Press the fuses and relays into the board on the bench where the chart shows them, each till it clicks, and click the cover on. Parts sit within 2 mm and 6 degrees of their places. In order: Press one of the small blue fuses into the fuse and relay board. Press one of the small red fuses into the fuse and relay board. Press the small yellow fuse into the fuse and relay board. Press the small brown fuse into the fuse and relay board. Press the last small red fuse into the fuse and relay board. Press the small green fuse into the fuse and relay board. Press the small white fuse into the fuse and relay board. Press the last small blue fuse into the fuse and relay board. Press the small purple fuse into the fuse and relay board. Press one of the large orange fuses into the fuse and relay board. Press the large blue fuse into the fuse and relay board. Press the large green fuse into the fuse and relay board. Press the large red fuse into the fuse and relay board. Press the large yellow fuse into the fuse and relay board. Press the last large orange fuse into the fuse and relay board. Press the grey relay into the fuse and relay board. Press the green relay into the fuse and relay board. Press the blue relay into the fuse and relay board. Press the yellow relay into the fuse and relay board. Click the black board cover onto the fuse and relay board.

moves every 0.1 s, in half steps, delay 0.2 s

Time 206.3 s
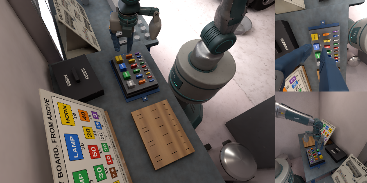C561 R498628366499600499600501503028e585534393

R530498493500464498500
R525498495500464498500
R519498495500472500500
R515500497500482500500
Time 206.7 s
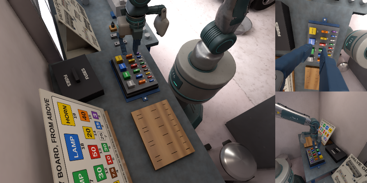C561 R505628365499600499594501533028e589533394

R511500498
R506502499
R504502501
R502502500
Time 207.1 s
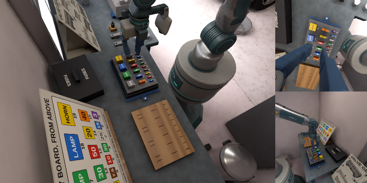C561 R506628364499600499592501538028e591533394

R502500500
hold
hold
hold
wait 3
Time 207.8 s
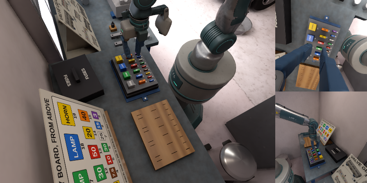C561 R506629364500600499592501538028e591533394

hold
R492498499
R480498496500498500500
R465500493500496500500
R451500489
R434498485500496500500
R420498483
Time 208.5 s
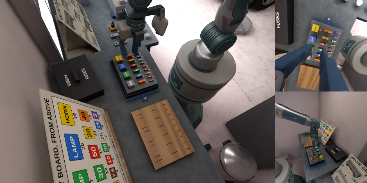C561 R499629362500600500592500540028e584534392

R410498481500496502500
R404498478
R402498477500496502500
R401500477
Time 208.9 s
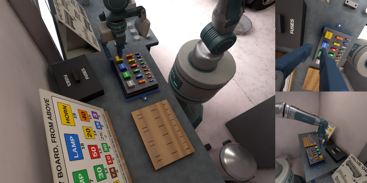C561 R480629358500600500591500542028e567540387

R401500477500496502500
R402502477
R404514478500496502500
R412528481
